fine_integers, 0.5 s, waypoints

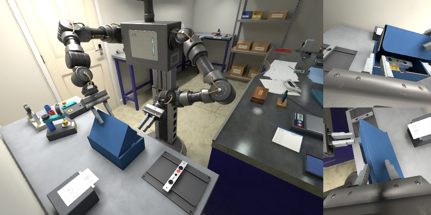R 597 117 176, 8 57 -82, 99 -16 -2, 45. L 529 270 131, 93 -9 -35, -9 -100 1, 20. Base. Camera 919 635 597, -69 -45 -56, -53 85 -3
59675,11715,17626,-20395,-17183,-6221,4503,52945,26962,13052,25332,-1031,17507,1995,0,0,0

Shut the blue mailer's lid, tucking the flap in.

57873,11768,15626,-20462,-18495,-8651,4431,53476,30831,15052,26162,-4037,14801,1995,7,0,-2
